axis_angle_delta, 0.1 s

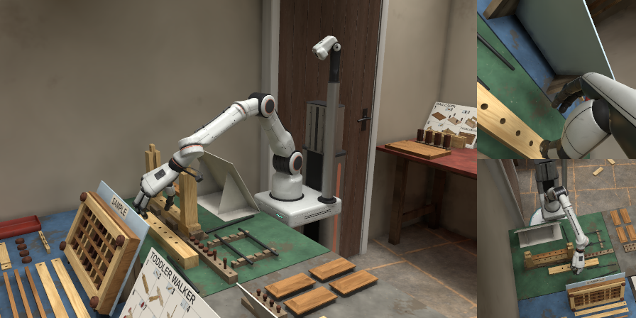R 763 61 909, -5 -39 -92, 100 -1 -5, 72, tips 21 20 177, 33 113 178, 9 114 178, -14 57 94, -30 55 84. Base. Camera 1351 1583 1595, -52 -81 -29, -84 54 0

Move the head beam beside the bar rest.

position: -1.9 2.3 -3.6; rotation: -0.89 -0.46 0.05 4.4; gripper: 7.2; thumb: 0.0 0.1 0.0; index: 0.0 0.0 0.0; middle: 0.0 0.0 0.0; ring: 0.0 0.0 0.0; little: 0.0 0.0 0.0
base: 0.0 0.0 0.0
